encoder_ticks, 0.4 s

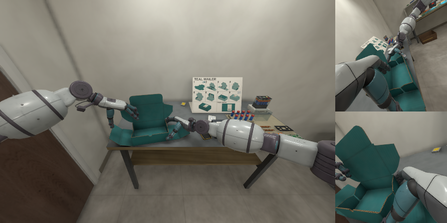R joints 97 44 -88 94 102 -13 36, 788 12 34, -15 84 -53, 98 19 1, 119, tips 22 -17 149, 30 139 148, 6 137 150. L joints 95 60 -60 99 105 -61 -39, 740 248 146, 5 -13 -99, -37 92 -14, 119, tips 22 13 152, 30 -130 154, 5 -130 155. Torso joints 390. Base. Head 0 34. Camera 238 0 558, 83 0 -56, 0 -100 0
3153,2551,1043,3117,3207,1900,2463,119,22,-17,149,30,139,148,6,137,150,3126,2733,1361,3173,3247,1349,1609,119,22,13,152,30,-130,154,5,-130,155,390,0,0,2048,2047,2440

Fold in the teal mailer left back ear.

3138,2561,1053,3144,2945,1911,2737,119,20,2,153,28,128,152,5,129,152,3125,2733,1360,3173,3246,1350,1609,119,22,13,152,30,-130,154,6,-130,155,391,0,0,2048,2045,2440
